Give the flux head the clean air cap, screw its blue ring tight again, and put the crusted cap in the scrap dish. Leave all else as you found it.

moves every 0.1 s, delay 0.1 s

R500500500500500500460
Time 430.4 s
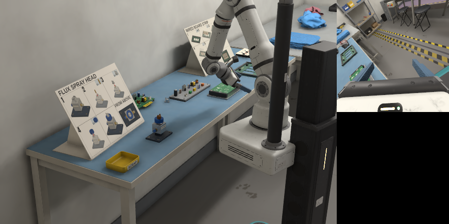C523 R592695811576552540527531409110e569579757

R492500493500503503460
R479500482500507507460
R465500471501510511460
R457500464501513513466
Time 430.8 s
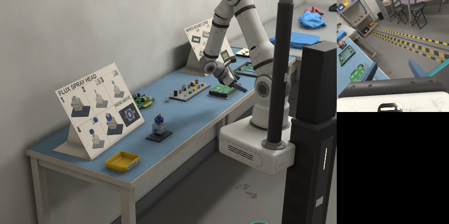C523 R585695805574558534517533407080e567578753

R453500461501514515500
R451501460500515516500
R451501460500515516500
R450501460500515516500
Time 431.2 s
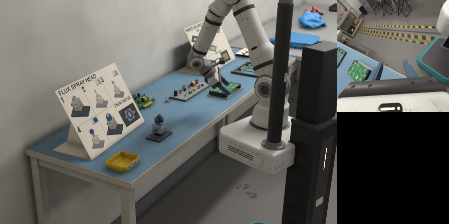C523 R565695790566572522492536407055e565575744

R450500460501515516500
R450500460501515516500
R450500460500516516500
R449499460500516516500
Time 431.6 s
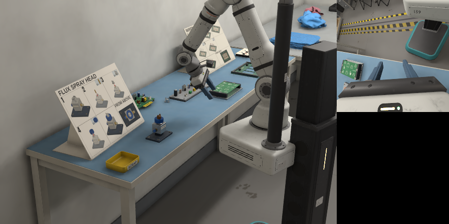C523 R545695775553584511466533412055e563573737

R449499461500515516500
R449499461500515516500
R449499461500515516500
R449499461500515516500
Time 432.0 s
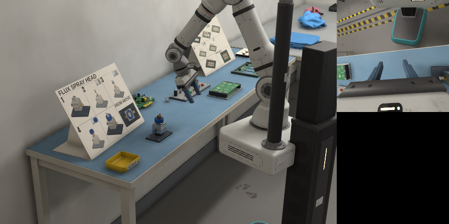C523 R522695758533594503440524424055e562573731

R449499461501515516500
R449499462501515516500
R449500462500515516500
R448502462500515516500
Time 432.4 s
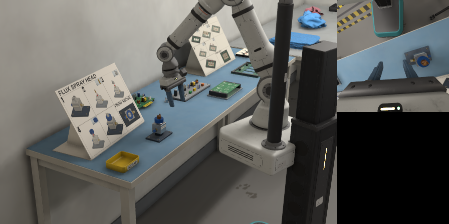C523 R504695745516599500424512436055e559573725

R455509467500513514500
R466518475500510511500
R481518486500506507500
R492510495
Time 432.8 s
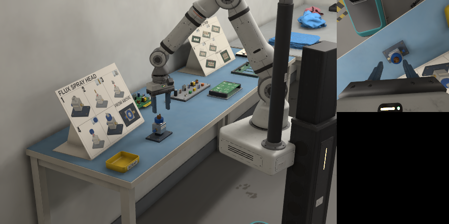C523 R490700735501600500415501448055e553575722

R498502499
hold
hold
R500509500
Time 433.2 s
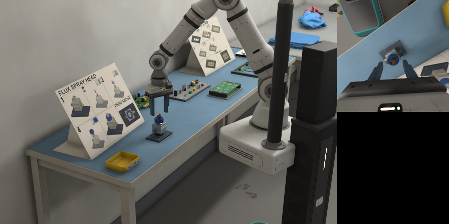C523 R489701735500600500414500448055e553575722

R499517500
R499522500
R499519500
R501511499
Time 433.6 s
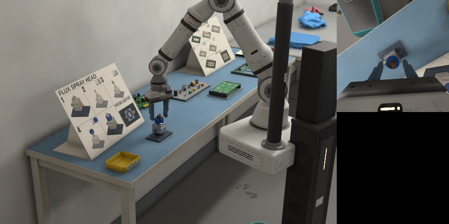C523 R489708735500600500414500448055e548579723

R500504500
R500500500
R500500500500500500460
R500500500500500500460
R500500500500500500460
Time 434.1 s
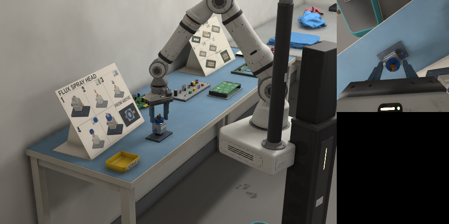C523 R489709734500600500414500448050e547579723

R500499500500500500460
R500499500500500500461
hold
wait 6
R500498500500477500500
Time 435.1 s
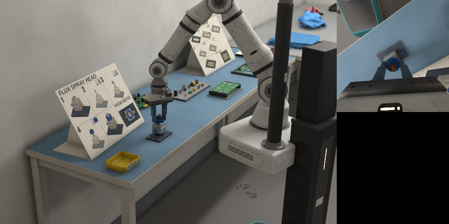C523 R489709734500600500414500448038e547579723

R500498500500454500500
R500498500500440500500
R500498500501440500500
R500498500501439500500
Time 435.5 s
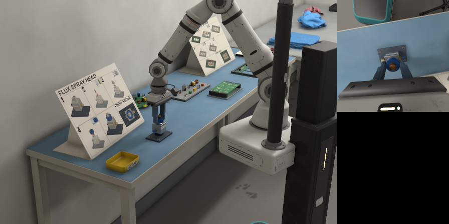C523 R489709734500600500459500409038e547579723

R500498500501439500500
R500498500501439500500
R500498500501440500500
R500498500501440501500
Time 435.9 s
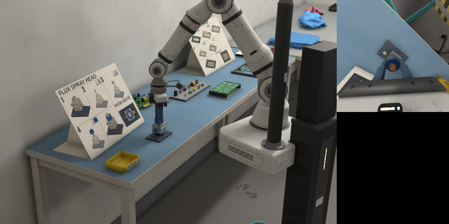C523 R489709734500600500550499413038e547579723

R500498500501439501500
R500498500501439501500
R500498500501439501500
R500498500501439501500
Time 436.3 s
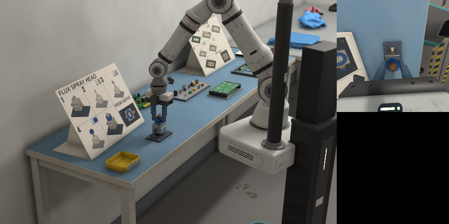C523 R489709734500600500598500479038e547579723

R500498500501439501500
R500498500501440501500
R500498500500440501500
R500498500500439500500
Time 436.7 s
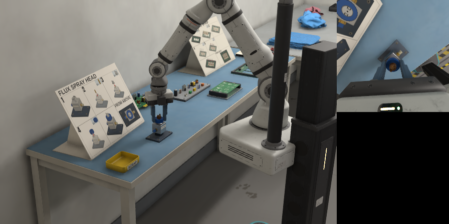C523 R489709734500600500587500549038e548579723

R500498500500443500500
R500498500500463500500
R500499500500484500500
hold
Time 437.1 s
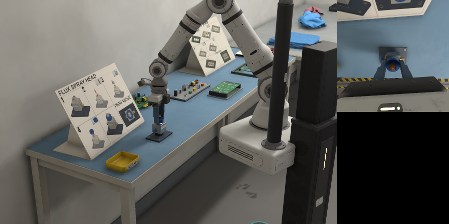C523 R489709734500600500540500592038e548579723

hold
R500499500500501500510
R500499500500501500509
hold
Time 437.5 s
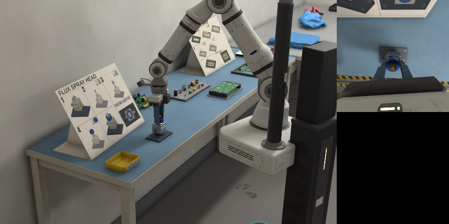C523 R489709734500600500539500592042e548579723

hold
R500500500500503500500
R500500500500523500500
R500500500500545500500
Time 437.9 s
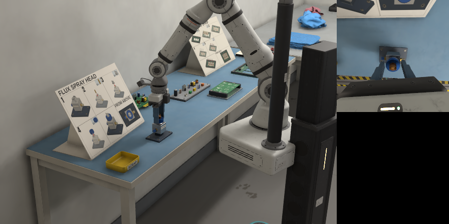C523 R489709734500600500543500590047e548579723

R500500500500558500500
R501499500500560500500
R501499500500560500500
R500500500499560500500
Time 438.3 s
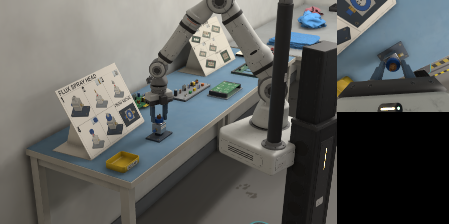C523 R489709735500600500594500534047e548579723

R500500500499561500500
R500500500500561500500
R500499500500561500500
R500500499500560500500
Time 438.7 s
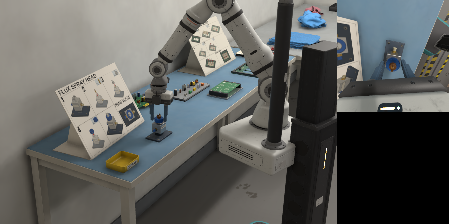C523 R489709734500600500583500444047e548579723

R500500500499560500500
R500500500499560500500
R500499500499561500500
R500500500500561500500
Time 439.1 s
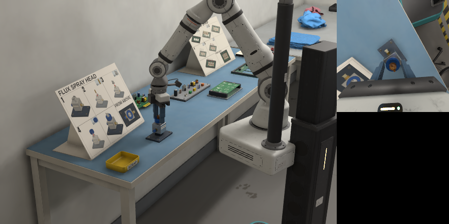C523 R489709734500600500525500403047e548579723

R500500500500561500500
R500500500499560500500
R500499500499560500500
R500499500499561500500
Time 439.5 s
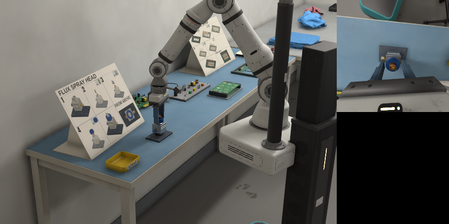C523 R489709734500600500444500417047e548579723

R500500500500561500500
R500500500500560500500
R500500500499560500500
R500500500499561500500
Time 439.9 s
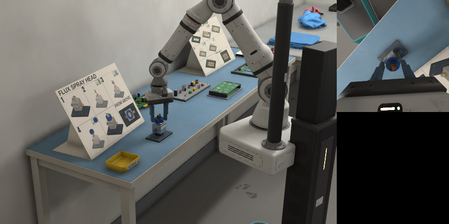C523 R489709735500600500401500486047e548579723

R500500500499561500500
R500500500500560500500
R500500500500560500500
R501500500500560500500
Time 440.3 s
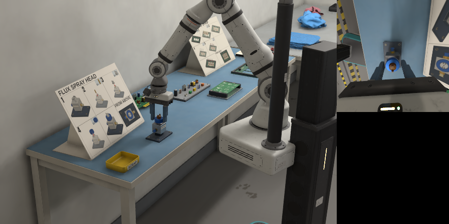C523 R489709735500600500423500564047e548579723

R501500500499561500500
R500499500499557500460
R500499500500536500460
R500500500500514500460
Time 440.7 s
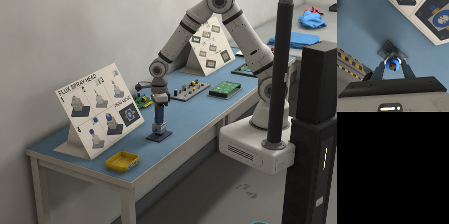C523 R489709735500600499492501600041e548579723

R500500500500501500461
hold
hold
hold
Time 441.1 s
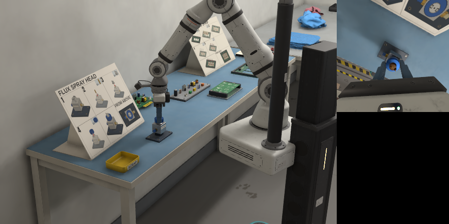C523 R489709734500600500496500600038e548579723

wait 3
R500501500
hold
hold
R500501500501477500500
R500501500501454500500
R500501500501440500500
R500501500501439500500
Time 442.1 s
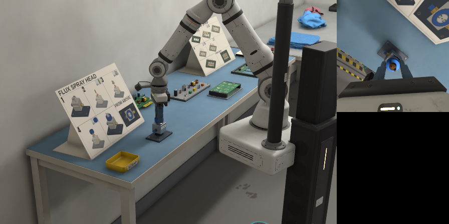C523 R489709734500600500458500591038e548579723

R500501500501438500500
R500501500501439500500
R500501500501439501500
R500501500500439501500
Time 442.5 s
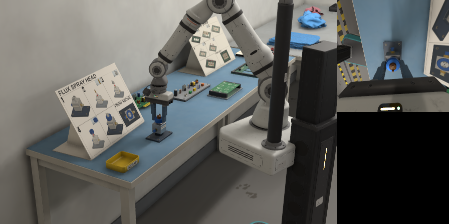C523 R489709734500600500402500520038e548579723

R500501500500438500500
R500501500500438500500
R500501500501439500500
R500501500501439500500
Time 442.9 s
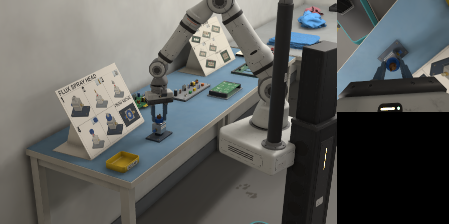C523 R489709734500600500414500449038e548579723

R500501500501439500500
R500501500500439500500
R500501500500439500500
R500501500501438500500
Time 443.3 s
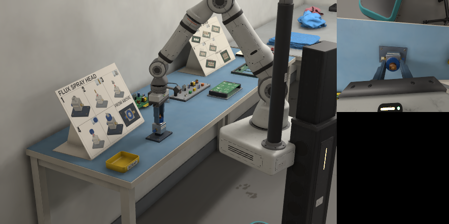C523 R489709734500600500480500402038e548579723

R500501500501438500500
R500501500501439500500
R500501500501439500500
R500501500501439501500
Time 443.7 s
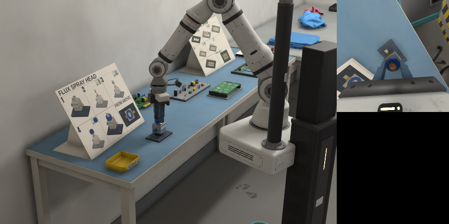C523 R489709734500600499560499420038e548579723

R500501500501439501500
R500501500501439501500
R500501500501438501500
R500501500501438501500
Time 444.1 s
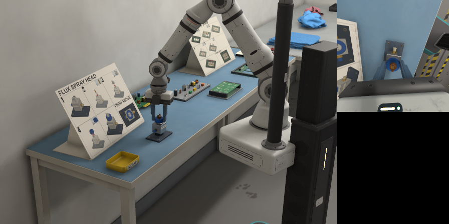C523 R489709734500600500600500501038e548579723

R500501500501439501500
R500501500500439500500
R500501500500439500500
R500501500500443500500
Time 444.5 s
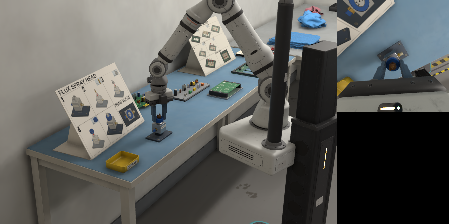C523 R489709734500600500574500568038e548579723

R500501500500462500500
R500501500500483500500
hold
hold
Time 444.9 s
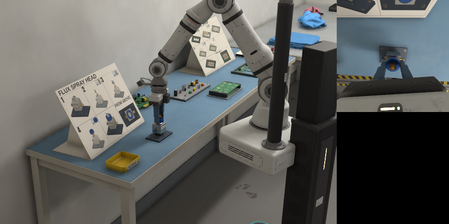C523 R489709734500600500537500593038e548579723

R500501500500500500510
R500501500500500500509
hold
hold
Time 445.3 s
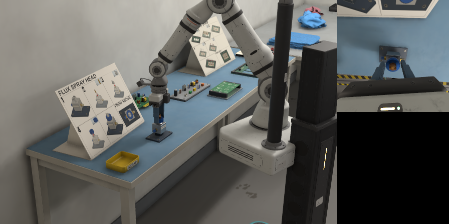C523 R489709734500600500537500593047e548579723

R500500500500504500500
R500500500500523500500
R500500500500545500500
R500499500500558500500
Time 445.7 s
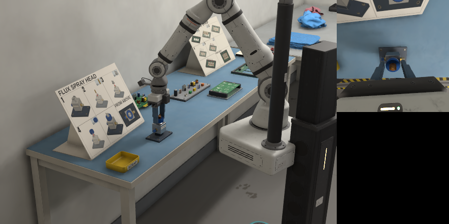C523 R489709735500600500563500578047e548579723

R500499500500560500500
R500500500500560500500
R500500499500561500500
R500500499500561500500
